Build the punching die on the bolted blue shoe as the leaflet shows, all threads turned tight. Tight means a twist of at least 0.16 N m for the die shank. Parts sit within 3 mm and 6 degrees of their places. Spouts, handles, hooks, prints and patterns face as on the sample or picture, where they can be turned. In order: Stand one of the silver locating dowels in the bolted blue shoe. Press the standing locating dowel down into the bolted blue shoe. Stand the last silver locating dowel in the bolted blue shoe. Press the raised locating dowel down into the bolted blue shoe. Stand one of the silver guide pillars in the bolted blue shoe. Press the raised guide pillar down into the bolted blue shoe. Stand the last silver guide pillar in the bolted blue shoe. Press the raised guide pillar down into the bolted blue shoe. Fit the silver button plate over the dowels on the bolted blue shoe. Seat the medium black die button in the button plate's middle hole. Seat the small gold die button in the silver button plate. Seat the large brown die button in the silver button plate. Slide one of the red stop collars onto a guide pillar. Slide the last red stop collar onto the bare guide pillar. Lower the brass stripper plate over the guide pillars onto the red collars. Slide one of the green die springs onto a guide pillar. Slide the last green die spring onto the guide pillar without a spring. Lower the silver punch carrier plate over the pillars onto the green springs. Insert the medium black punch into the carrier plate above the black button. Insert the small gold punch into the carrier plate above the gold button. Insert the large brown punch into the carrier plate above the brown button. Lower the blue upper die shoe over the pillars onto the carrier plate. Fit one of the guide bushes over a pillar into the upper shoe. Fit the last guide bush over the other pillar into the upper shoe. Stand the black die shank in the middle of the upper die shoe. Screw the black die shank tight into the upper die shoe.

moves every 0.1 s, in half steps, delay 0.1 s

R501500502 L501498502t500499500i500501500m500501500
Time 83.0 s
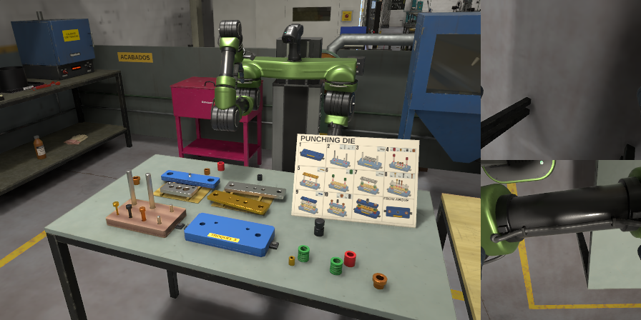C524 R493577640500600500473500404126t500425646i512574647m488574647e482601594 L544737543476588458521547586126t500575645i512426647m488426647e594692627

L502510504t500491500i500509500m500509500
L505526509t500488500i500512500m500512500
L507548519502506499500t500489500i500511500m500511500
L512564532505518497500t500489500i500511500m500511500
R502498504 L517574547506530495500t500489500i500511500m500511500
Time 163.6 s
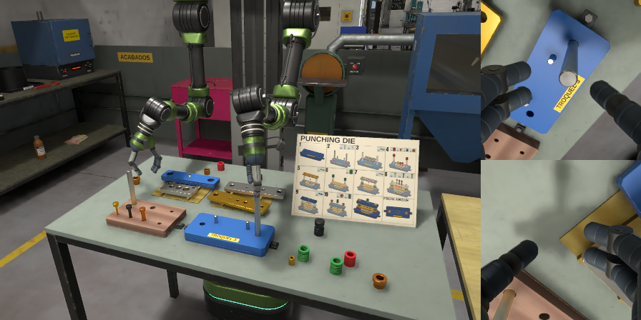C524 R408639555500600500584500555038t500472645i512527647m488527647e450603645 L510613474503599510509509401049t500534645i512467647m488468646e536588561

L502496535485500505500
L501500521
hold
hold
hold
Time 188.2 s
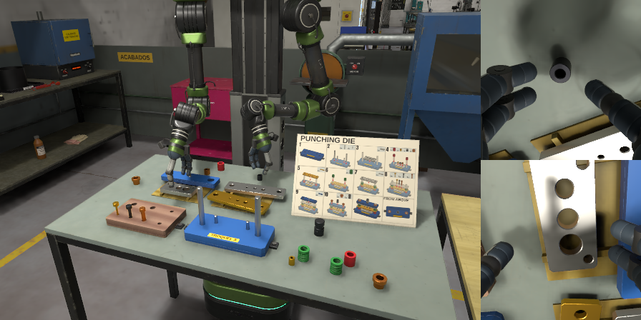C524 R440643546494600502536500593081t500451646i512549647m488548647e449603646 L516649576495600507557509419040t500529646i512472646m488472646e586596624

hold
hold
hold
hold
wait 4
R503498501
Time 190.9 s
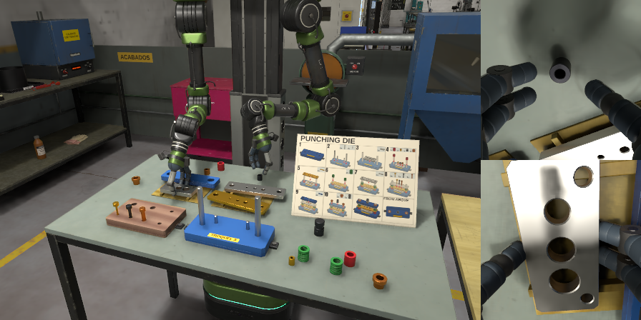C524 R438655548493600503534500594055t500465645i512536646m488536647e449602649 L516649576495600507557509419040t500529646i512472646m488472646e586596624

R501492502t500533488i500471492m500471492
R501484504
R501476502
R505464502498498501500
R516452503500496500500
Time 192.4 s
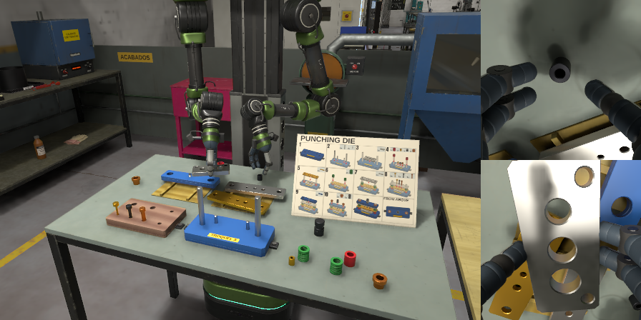C524 R473631541495600500493500600054t500465645i512536646m488536647e450603638 L516649576495600507557509419040t500529646i512472646m488472646e586596624

R597460403499488503500
R582466391499494504500
R564474379499504504500
R548482370499516503500
R529492364498526501500
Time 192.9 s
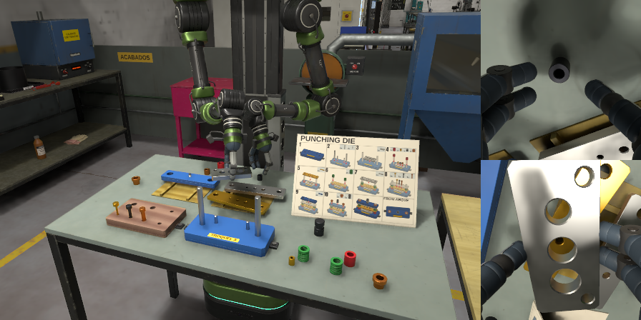C524 R491626519493600500487499599054t500465645i512536646m488536647e460598615 L516649576495600507557509419040t500529646i512472646m488472646e586596623

R511500362497536499500
R495512365497542499500
R485524371497548499500
R478536389498548501500
R473544410498544501500
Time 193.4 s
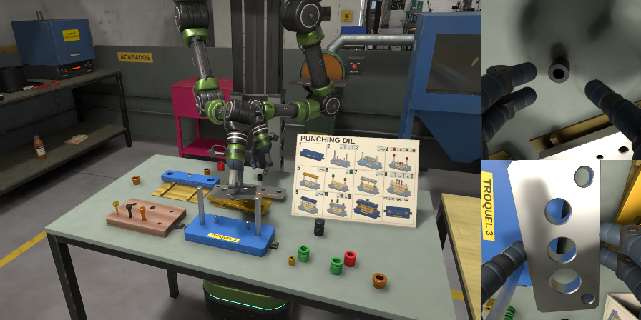C524 R493629491493600502514499599054t500465645i512536646m488536647e469585590 L516649576495600507557509419040t500529646i512472646m488472646e587596623

R477548438498534501500
R482546462497522499500
R489536483
hold
R496504501498502501500
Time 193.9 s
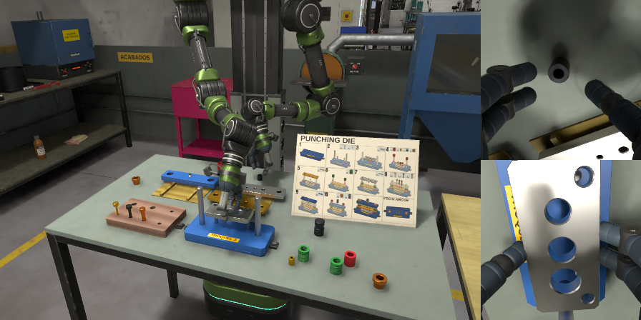C524 R490639479494600503533499595054t500465645i512536646m488536647e471574576 L516649576495600507557509419040t500529646i512472646m488472646e587596623

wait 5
R497492503
hold
Rt500532489
hold
hold
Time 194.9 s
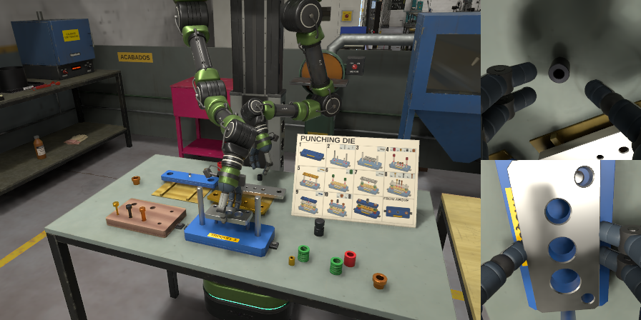C524 R489640479493600503533500594054t500465645i512536646m488536647e471573576 L516649576495600507557509419040t500529646i512472646m488472646e587596623

R499500503
R501508502
R501514502
R501516502502500499500
R499518503
R499516503
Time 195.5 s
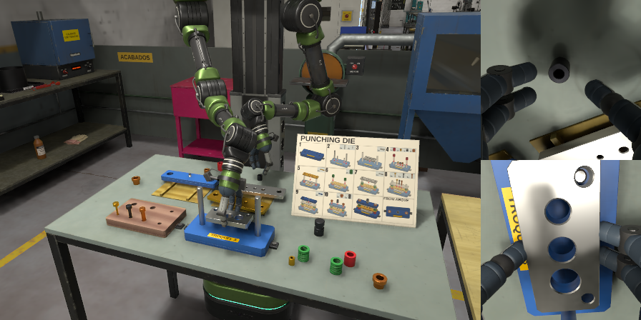C524 R489642479493600503533499594054t500465645i512536646m488536647e471572575 L516649576495600507557509419040t500529646i512472646m488472646e587596623

R499516503
R499514503
R499514503
R499512503
R499508503
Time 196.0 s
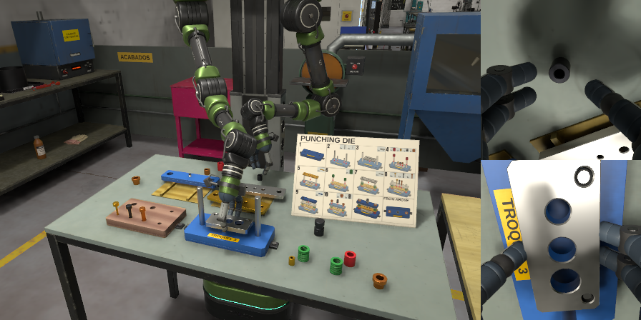C524 R489647479494600504533498594054t500465645i512536646m488536647e472570574 L516649576495600507557509419040t500529646i512472646m488472646e587596623

hold
hold
hold
hold
hold
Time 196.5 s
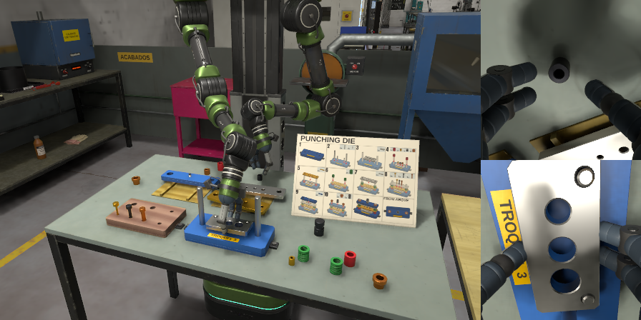C524 R489649479494600504533499594054t500465645i512536646m488536647e472570573 L516649576495600507557509419040t500529646i512472646m488472646e587596624

hold
R499496503t500526492i500476494m500476494
Rt500510499i500491499m500491499
Rt500499500i500501500m500501500
Rt500498500i500502500m500502500
Rt500498500i500503500m500503500
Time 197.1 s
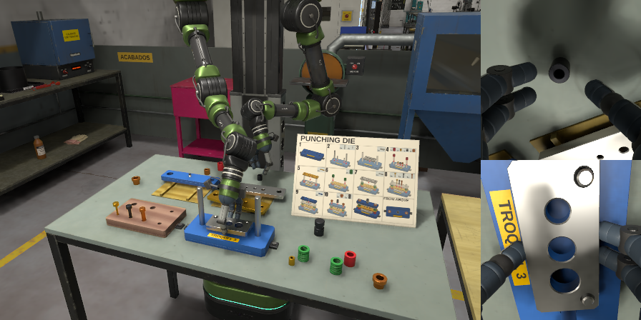C524 R489649479494600504533499594056t500464645i512537647m488537647e472570573 L516649576495600507557509419040t500529646i512472646m488472646e587596624

Rt500496500i500503500m500503500
Rt500494500i500504500m500504500
Rm500503500
R499500503
hold
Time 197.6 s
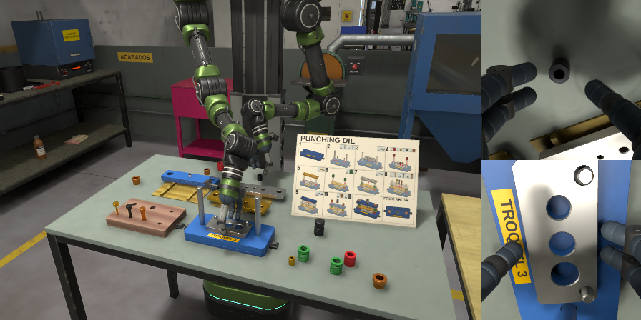C524 R489649479494600504533499594065t500459645i512541647m488541647e472569573 L516649576495600507557509419040t500529646i512472646m488472646e586596624

hold
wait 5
R499496503
R499488503497500497500
R499480503495500493500
R498472505494500489500
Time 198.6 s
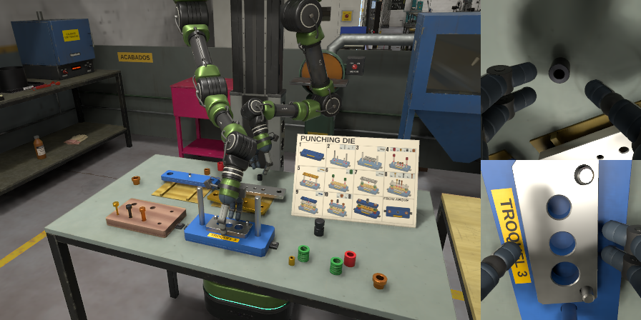C524 R489648479494600503533499594068t500457645i512542647m488542647e472570573 L516649576495600507557509419040t500529646i512472646m488472646e586596624

R496470506494500489500
R497476503
R497486503
R497494503499500498500
hold
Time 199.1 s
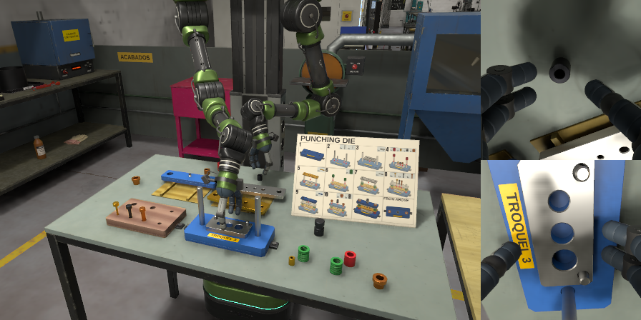C524 R489644479500600500533500594068t500457645i512542647m488542647e469575577 L516649576495600507557509419040t500529646i512472646m488472646e586596624

R499498503
hold
R498498507500502500500t500505501i500495500m500495500
R496498518500508500500
R494498530500512500500t500505500i500495500m500495500
R494498536500516500500t500505500i500495500m500495500
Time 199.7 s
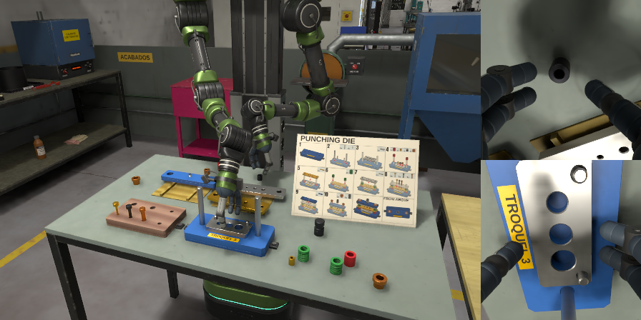C524 R489644480500600500534500594062t500460646i512539647m488539647e469576578 L516649576495600507557509419040t500529646i512472646m488472646e586596624

R493498539500516500500t500505500i500495500m500495500
R493498539500516500500i500497500m500497500
R493500539500516500500t500511498i500491499m500491499
R492500537500516500500t500503500i500498500m500497500
R494500536500516500500t500498500m500499500
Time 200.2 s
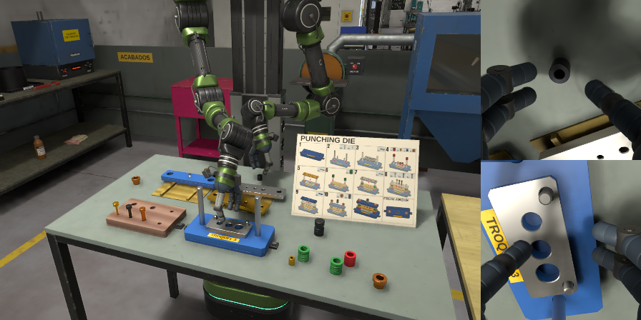C524 R488644487500600500545500589047t500468645i512533647m488533647e468582585 L516649576495600507557509419040t500529646i512472646m488472646e586596624

R493500539500516500500m500503500
R495500534500514500500m500502500
R496502523i500501500
R498506511
R498508505
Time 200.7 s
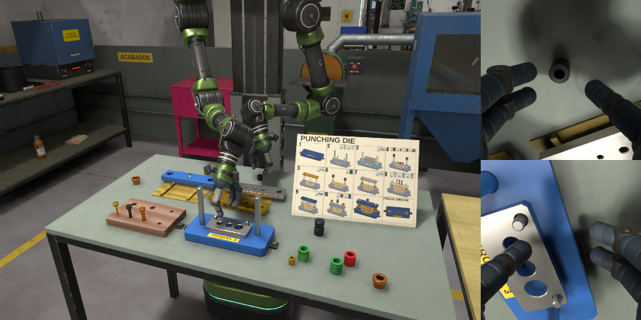C524 R487644494500600500554500584048t500466645i512532647m488532647e467586590 L516649576495600507557509419040t500529646i512472646m488472646e586596624

R499512503
R499512503
R499512503
R498514505
R498514505
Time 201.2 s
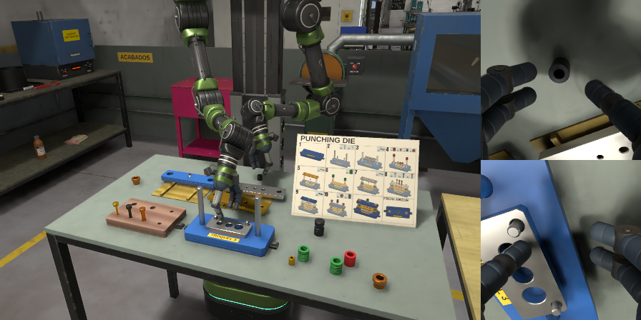C524 R487646494500600500554500584049t500466645i512532647m488532647e467586590 L516649576495600507557509419040t500529646i512472646m488472646e586596624

R498516505
R498520507
R498524507
R498528507t500499501
R497534510
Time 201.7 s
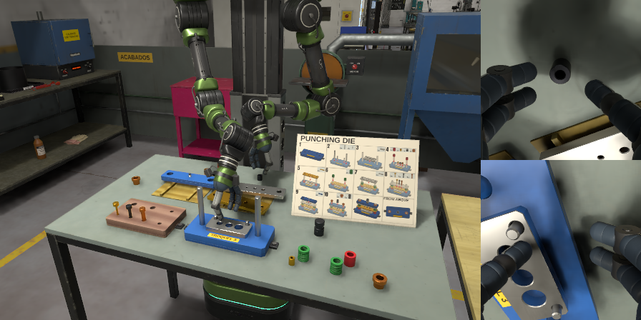C524 R487647494499600498554502584048t500467644i512532647m488532647e467586590 L516649576495600507557509418040t500529646i512472646m488472646e586596624

R498538511t500498502
R498542511
R496544512t500498503
R496544512t500497503
hold
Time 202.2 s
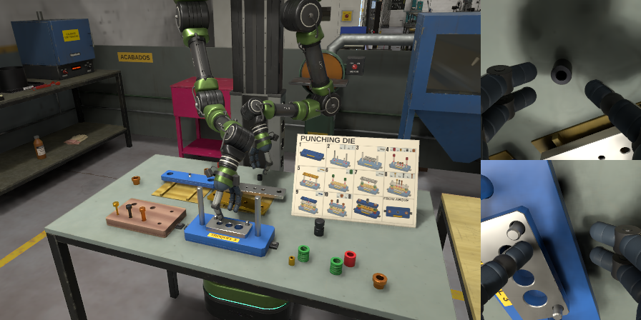C524 R487648494498600495554505584047t500468644i512532647m488532647e467586591 L516649577495600507557508418040t500529646i512472646m488472646e586596624

hold
Rt500496503 L498508494t500494499i500504500m500504500
Rt500496504 L497518492
L497528491t500495500i500504500m500504500
L497532491503498501500t500496500i500504500m500504500
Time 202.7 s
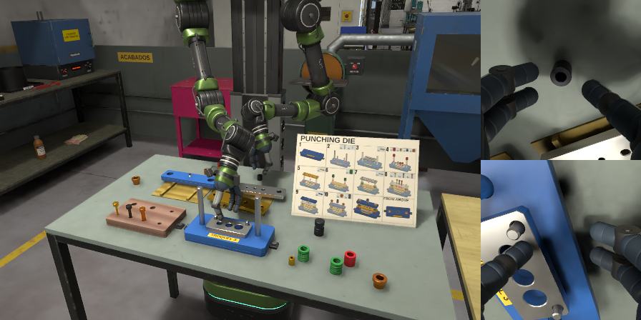C524 R487648494498600494554506584047t500468645i512532647m488532647e467587591 L516650577495600507557508418034t500525645i512474646m488474646e586596624

Rt500495503 L497530492t500496500i500504500m500504500
L497526492t500495500i500504500m500504500
L498520494500500500500t500496500i500504500m500504500
L498514494t500496500i500504500m500504500
Lt500496500i500504500m500504500
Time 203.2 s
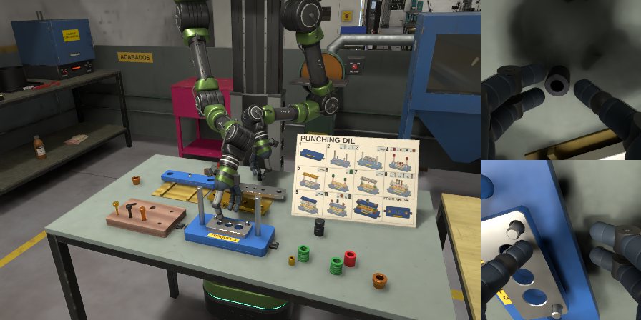C524 R487648494498600494554506584048t500467646i512532647m488532647e467587592 L516655576495600508558509419022t500519645i512480646m488480646e585596624

R495546510t500494503 Lt500496500i500504500m500504500
L499502496t500496500i500504500m500504500
Rt500494502 Lt500499500i500499500m500499500
Lt500493497i500505498m500505498
Lt500485493i500511496m500511496
Lt500480490i500516494m500516494
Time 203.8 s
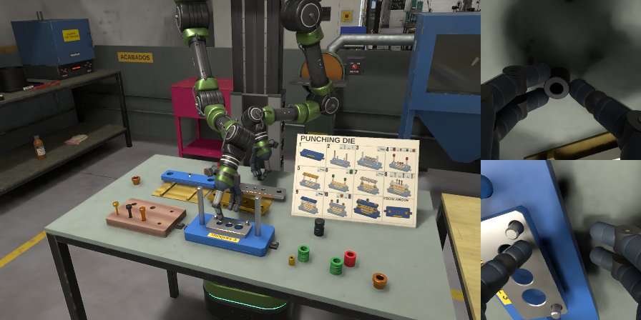C524 R487648494498600494554506584048t500467646i512532647m488532647e467587592 L516656576495600507558509419015t500515645i512483646m488483646e586596624

R495546508 Lt500482491i500516494
L497502491m500516494
L496502489
L496502489
hold
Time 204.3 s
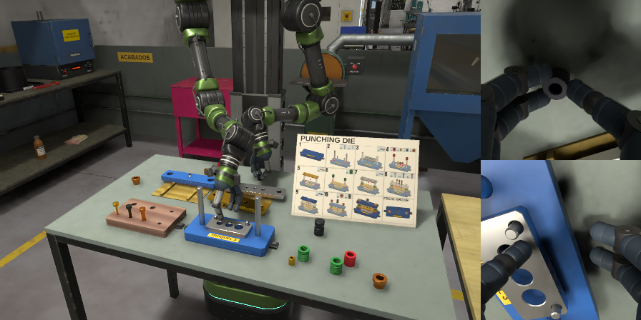C524 R487648494498600494554506584049t500466645i512532647m488532647e468587592 L516656576495600507558509419011t500512644i512484646m488485646e585596624

hold
hold
R496532506
R495520504
R496506499
R495492498t500495502
